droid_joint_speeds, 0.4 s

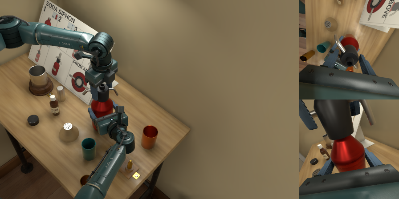R joints 49 -8 -48 41 -71 52 -88, 535 200 948, 1 97 -23, 100 -2 -1, 83. L joints 86 36 -80 82 -94 97 160, 535 195 1050, 1 0 -100, 91 41 1, 63. Torso joints 461. Base. Camera 274 -410 1792, 41 51 -76, 86 -50 13

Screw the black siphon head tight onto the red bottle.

[0.00, 0.00, 0.00, 0.00, 0.00, 0.00, 0.00, 0.34, 0.00, 0.00, 0.00, 0.00, 0.00, 0.00, -0.02, 0.65, 0.000, 0.000, 0.000, 0.000]
